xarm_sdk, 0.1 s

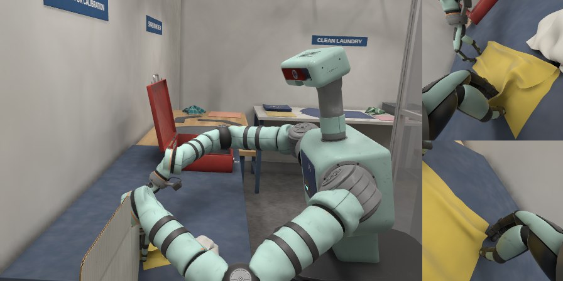R 606 -82 14, 1 0 -100, 95 32 1, 21, tips 12 23 104, 18 57 105, 4 56 105. L 553 130 14, 0 -1 -100, -27 96 -1, 20, tips 12 -24 105, 18 -56 105, 3 -56 105. Base. Camera 357 1011 528, 4 -97 -23, -100 -5 4
right.set_servo_cartesian([606.4, -81.7, 13.9, 179.3, -0.1, 108.7])
right.set_gripper_position(224)
right.move_thumb(12.4, 22.6, 104.4)
right.move_index(17.7, 56.6, 105.4)
right.move_middle(3.8, 56.3, 105.3)
left.set_servo_cartesian([552.9, 130.3, 14.2, -179.4, -0.2, -164.2])
left.set_gripper_position(208)
left.move_thumb(12.2, -23.5, 104.5)
left.move_index(17.9, -55.7, 105.5)
left.move_middle(3.4, -55.9, 105.1)
base.move(0.0, 0.0, 0.0)

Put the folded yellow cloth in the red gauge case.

right.set_servo_cartesian([607.8, -80.7, 13.7, 179.3, 0.0, 108.7])
right.set_gripper_position(325)
right.move_thumb(12.4, 15.6, 104.4)
right.move_index(17.7, 62.6, 105.4)
right.move_middle(3.8, 63.3, 105.3)
left.set_servo_cartesian([551.9, 133.4, 14.5, -179.5, -0.2, -164.2])
left.set_gripper_position(302)
left.move_thumb(12.2, -16.5, 104.5)
left.move_index(17.9, -61.7, 105.5)
left.move_middle(3.4, -61.9, 105.1)
base.move(0.0, 0.2, 0.0)
